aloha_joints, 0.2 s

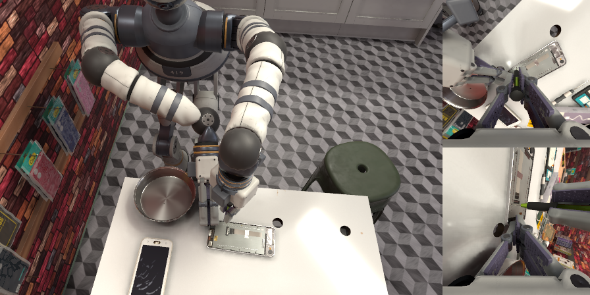R joints 138 -16 65 74 54 64 10, 579 156 23, 82 11 -55, 55 8 83, 0. L joints 152 10 33 41 -30 -88 -25, 581 200 88, -1 -4 -100, 61 79 -4, 10. Torso joints 308. Camera 891 196 745, -59 -3 -81, -8 100 2
[2.659, 0.172, 0.571, 0.711, -0.519, -1.534, -0.433, 0.09, 2.401, -0.275, 1.139, 1.291, 0.941, 1.123, 0.177, 0.00, 0.308]

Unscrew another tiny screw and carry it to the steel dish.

[2.641, 0.187, 0.636, 0.698, -0.579, -1.553, -0.890, 0.00, 2.394, -0.278, 1.137, 1.283, 0.946, 1.120, 0.171, 0.00, 0.308]
